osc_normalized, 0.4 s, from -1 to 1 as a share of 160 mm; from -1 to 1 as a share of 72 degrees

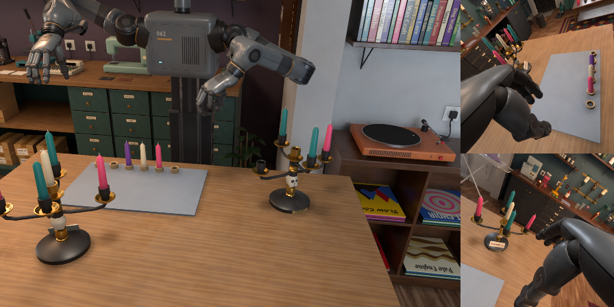R 522 -299 1254, 15 13 -98, 99 -8 14, 96, tips 17 -13 122, 29 106 123, 6 107 125, -18 107 121. L 435 177 1156, -15 -13 -98, -65 76 -1, 42, tips 16 -17 124, 26 -76 125, 6 -76 125, -13 -40 66. Camera 1568 350 1557, -89 -8 -44, -11 99 3

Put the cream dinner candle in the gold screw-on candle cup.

[0.000, 0.000, 0.000, 0.000, 0.000, 0.000, -1.00, 0.000, 0.000, 0.000, 0.000, 0.000, 0.000, 0.000, 0.000, 0.000, 0.000, 0.000, 0.000, -0.063, -0.512, -0.258, -0.005, 0.008, -0.001, 0.11, 0.000, 0.000, 0.000, 0.000, 0.000, 0.000, 0.000, 0.000, 0.000, 0.000, 0.000, 0.000]
